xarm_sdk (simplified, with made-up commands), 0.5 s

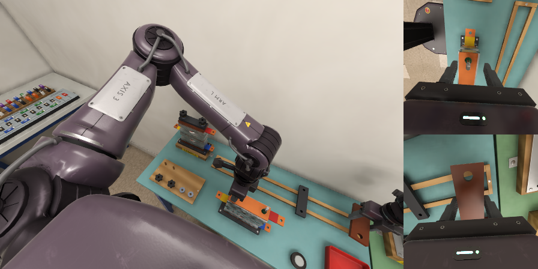R 528 -466 89, 1 0 -100, -16 -99 0, 55. L 354 15 224, 0 0 -100, 100 0 0, 57. Base. Camera 124 32 779, 56 31 -77, 48 -88 0
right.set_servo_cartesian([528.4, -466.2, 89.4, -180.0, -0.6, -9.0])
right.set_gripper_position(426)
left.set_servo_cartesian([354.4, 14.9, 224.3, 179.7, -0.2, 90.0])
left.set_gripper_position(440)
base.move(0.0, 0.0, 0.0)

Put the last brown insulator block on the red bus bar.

right.set_servo_cartesian([489.6, -374.9, 159.9, -179.9, 0.1, -28.5])
right.set_gripper_position(350)
left.set_servo_cartesian([352.5, 124.9, 185.6, 179.9, -0.1, 90.0])
left.set_gripper_position(313)
base.move(0.1, 0.1, 0.0)
